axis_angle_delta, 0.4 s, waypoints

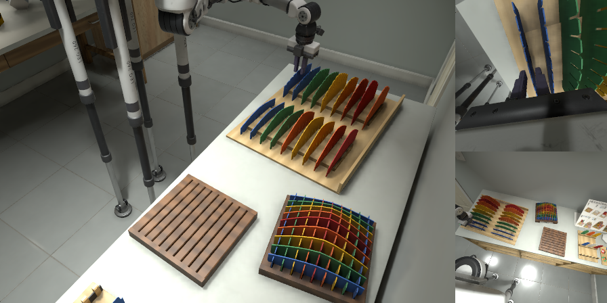R 575 307 903, 0 1 -100, 99 -12 0, 18. Base. Camera 965 -888 1631, -37 62 -69, 85 52 1

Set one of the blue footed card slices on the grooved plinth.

position: 0.0 0.1 -0.4
base: 0.0 0.0 0.0
